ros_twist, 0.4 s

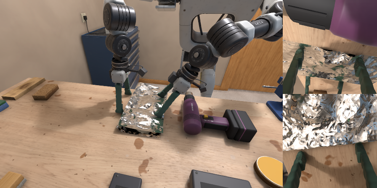R 592 -403 14, 0 0 -100, 100 3 0, 121. L 586 -241 17, 1 -51 -86, 100 3 0, 124. Camera 1065 -214 391, -81 -19 -56, -22 98 -1

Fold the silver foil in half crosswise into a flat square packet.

right_twist: {linear: {x: 0.000, y: -0.010, z: 0.000}, angular: {x: 0.00, y: 0.00, z: 0.00}}
right_gripper: {position: 0.122}
left_twist: {linear: {x: 0.000, y: 0.000, z: 0.000}, angular: {x: 0.00, y: 0.00, z: 0.00}}
left_gripper: {position: 0.124}
